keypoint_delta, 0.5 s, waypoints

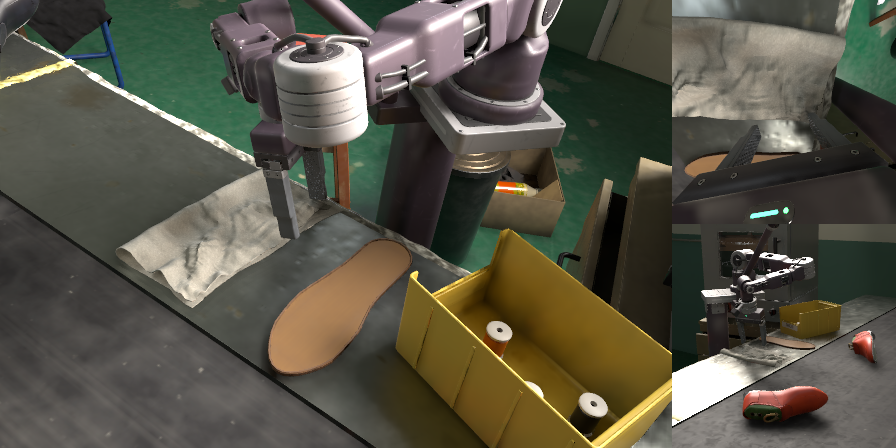R 20 565 702, 23 97 -8, 38 -1 93, 82. Camera 1380, 7 64 77, 99 -11 0

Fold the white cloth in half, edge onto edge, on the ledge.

R500499496485501501500503494
